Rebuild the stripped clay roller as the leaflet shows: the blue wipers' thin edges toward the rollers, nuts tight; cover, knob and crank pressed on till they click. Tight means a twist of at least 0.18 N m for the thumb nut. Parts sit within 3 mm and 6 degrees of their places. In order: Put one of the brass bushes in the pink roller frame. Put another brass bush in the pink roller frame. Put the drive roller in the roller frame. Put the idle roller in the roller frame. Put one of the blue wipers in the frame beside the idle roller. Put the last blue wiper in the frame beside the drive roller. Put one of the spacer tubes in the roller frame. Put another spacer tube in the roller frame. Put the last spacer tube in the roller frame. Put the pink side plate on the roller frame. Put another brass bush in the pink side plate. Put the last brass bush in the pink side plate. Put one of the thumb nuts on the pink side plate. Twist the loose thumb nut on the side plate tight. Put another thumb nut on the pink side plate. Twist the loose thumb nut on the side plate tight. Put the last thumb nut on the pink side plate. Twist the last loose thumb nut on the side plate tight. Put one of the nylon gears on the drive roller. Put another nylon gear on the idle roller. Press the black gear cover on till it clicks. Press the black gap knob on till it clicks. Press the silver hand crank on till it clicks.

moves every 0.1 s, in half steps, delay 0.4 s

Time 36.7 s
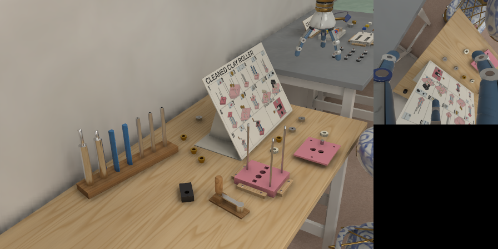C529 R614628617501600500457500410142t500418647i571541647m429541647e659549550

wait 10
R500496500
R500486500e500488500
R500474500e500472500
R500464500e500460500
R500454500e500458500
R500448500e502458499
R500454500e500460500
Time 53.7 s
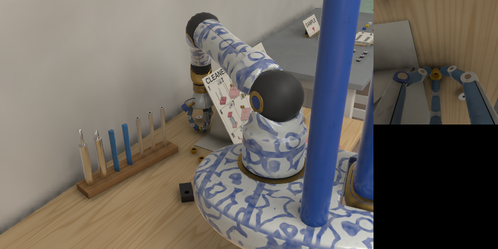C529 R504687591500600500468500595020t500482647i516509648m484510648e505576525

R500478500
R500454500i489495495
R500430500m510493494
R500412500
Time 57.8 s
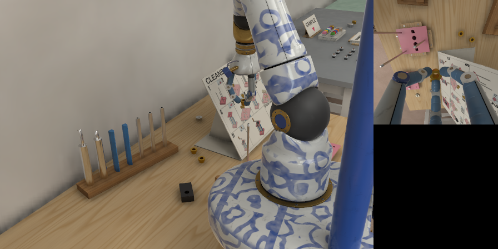C529 R536633533500600500469500595018t500483646i515509646m485509647e525521469

hold
hold
hold
R506502492500492500500
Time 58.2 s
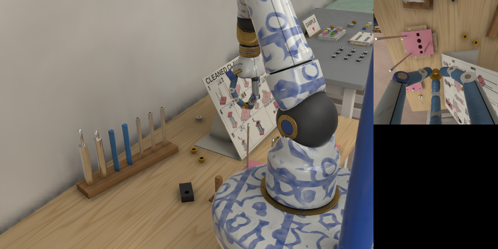C529 R537633529500600500469500595018t500483646i515509646m485509647e526521465

R513504481500482500500
R519506473501474502500
R522508470502470501500
R523508466502468501500
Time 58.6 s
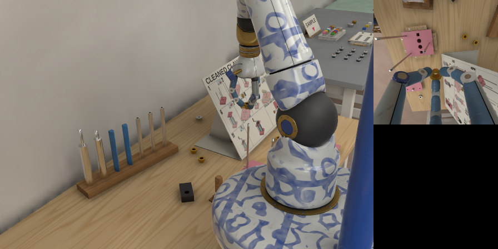C529 R537633529500600500469500595018t500483646i515509646m485509647e526521465

R523508466502466501500
R523510466502466499500
R524514468500468500500
R519520473500474500500
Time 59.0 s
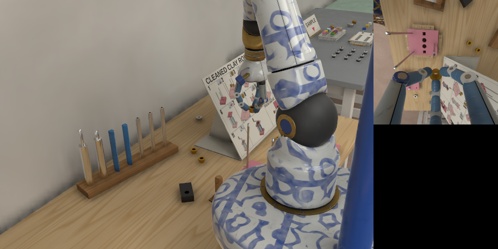C529 R541635524499600501452499588018t500483646i515509646m485509647e530518462

R513528481500482500500
R506544492500490500500
R501560498
R500572500
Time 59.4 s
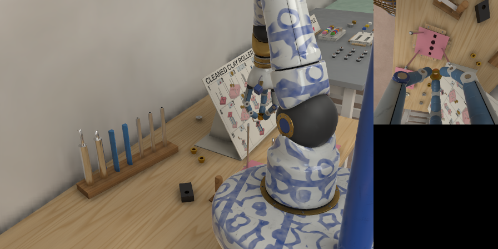C529 R546637516498600501432498573018t500483646i515509646m485509647e535516460

R500572500
R500560500i489494494m510493494
R500544500
R500522500
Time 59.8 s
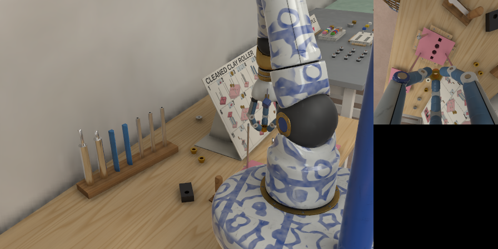C529 R548647514498600501425498567018t500483646i515509646m485509647e536519465

R500506500
hold
hold
R502520499
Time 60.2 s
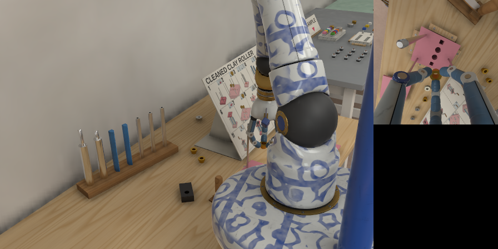C529 R548660514498600501425498567018t500483646i515509646m485509646e537526476

R502540499
R502550499
R500550500
R499550498502500501500i491494495
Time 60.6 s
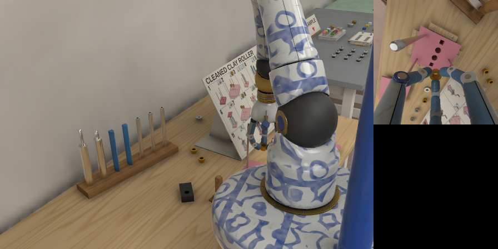C529 R548663513498600501425498567018t500483646i514509646m485508646e537527478

R500548500
R500538500
R500526500
R500514500
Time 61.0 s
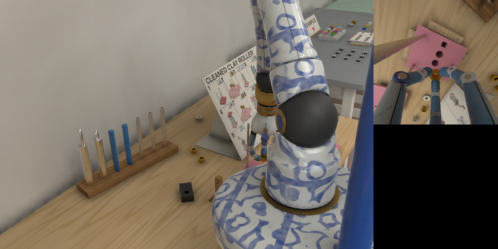C529 R548673513498600501425498566018t500483646i514509646m485508646e540533484

hold
hold
hold
R500500500
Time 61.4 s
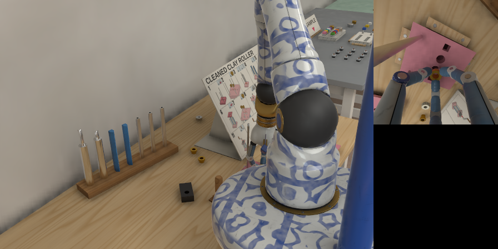C529 R548681513498600502425497567018t500483646i515508646m485508646e544539490

R499502498
R499504498
R500508500
R500510500
R500510500
R500500500m510495496
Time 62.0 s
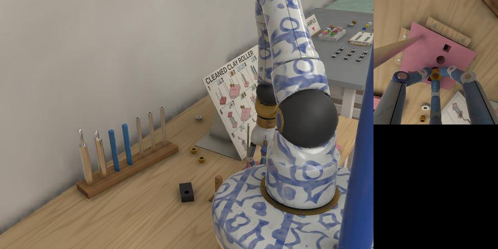C529 R548681513498600502425497567018t500483646i515508646m485508646e544540490

hold
hold
hold
hold
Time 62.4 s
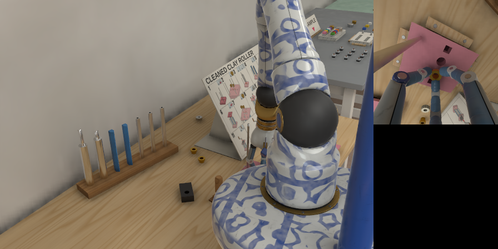C529 R548683513498600502425497566018t500483646i515508646m485508646e545541491

hold
Rt500508497i491495496m509494496
Rt500503499i496498499m504498499
Rt500499500i501500500m499500500
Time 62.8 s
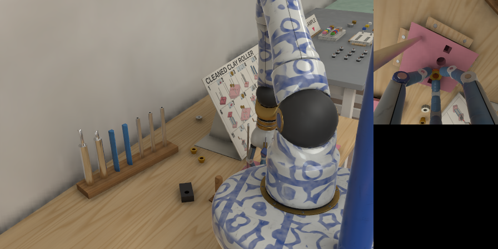C529 R548682513498600502425497567019t500483646i515508646m485509647e545541491

Rt500499500i501500500m499501500
Rt500498499i501501499m499501499
Rt500498499i502501499m498501499
Rt500497500i502502500m498501500
Ri502501500m497501500
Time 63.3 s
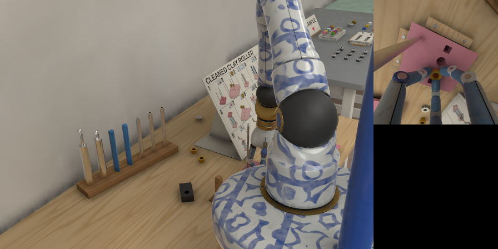C529 R548682513498600502425497567020t500482647i516509647m484509647e545541491

hold
Ri501501500
hold
Rt500499500
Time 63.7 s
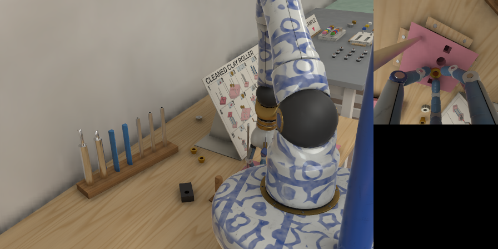C529 R548682513498600502425497567025t500480646i518510646m483511646e545541491

hold
R500498500
R500482500
R499462498
R499448498
R500446500
R502446499
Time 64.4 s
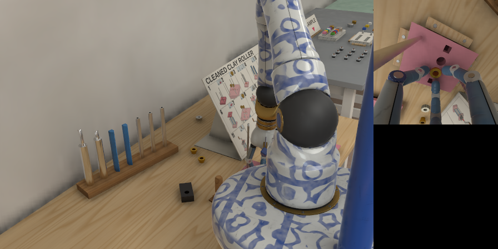C529 R548682513498600502425497567029t500477646i519511646m480511647e545540491

R502446499
R500444500
R500444500
R500446500
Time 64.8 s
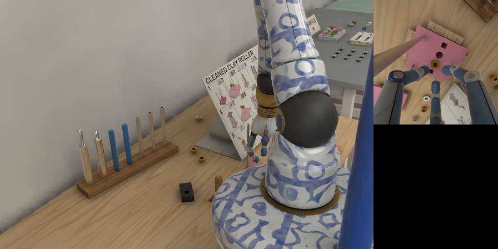C529 R548671513498600502425497567029t500477646i519511646m480511647e542533484

R500446500
R500446500498500499500
R500444500
R500444500
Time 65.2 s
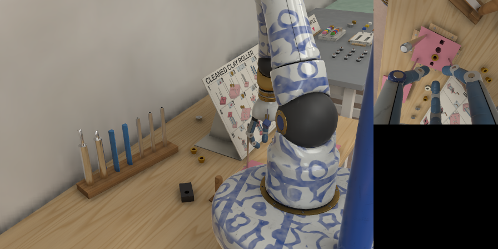C529 R548658513498600502426497567029t500477646i519511646m480511647e539525475

R498444501t500498500i502501500m498501500
R480444496500498500500t500497500i503502500m497502500
R455448491500496500500
R428472491498494499500
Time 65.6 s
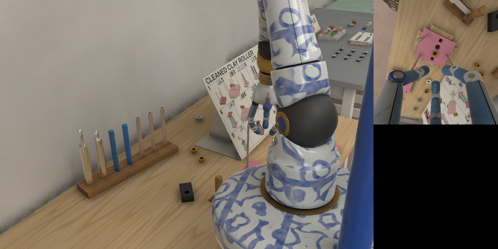C529 R548646513498600502426497567029t500477646i519511646m480511647e538518465

R408502495498492499500
R407532510498492499500
R416550528500492500500e443534547
R430562544501492502500e441546560
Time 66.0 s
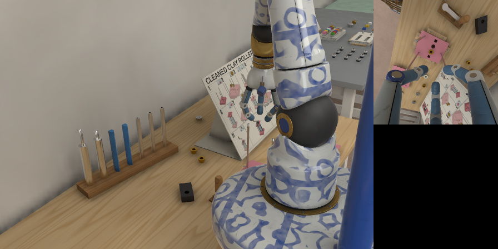C529 R542634512498600502424497565035t500475646i522513646m478513647e538513454

R440568552500492500500e450556568
R449572558500492500500e458562569
R452574561501492502500
R454574560501494502500
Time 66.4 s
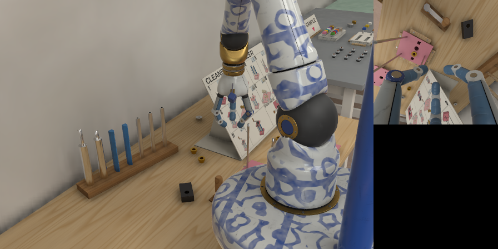C529 R521644517499600500420499560036t500474646i522513646m478513647e524520462

R454574560502494501500
R458578555502494501500
R466580546502494501500
R478568532
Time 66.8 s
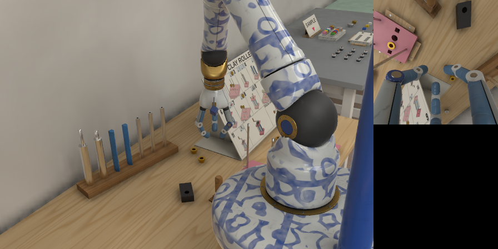C529 R511658528500600499417501556036t500474646i522513646m478513647e517531473

R489552518
R498530507
R502512501
hold
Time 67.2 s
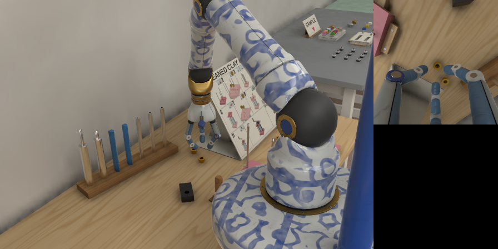C529 R502674538501600499414501552036t500474646i522513646m477513647e511548485

hold
R501518502
R501536504
R501536502
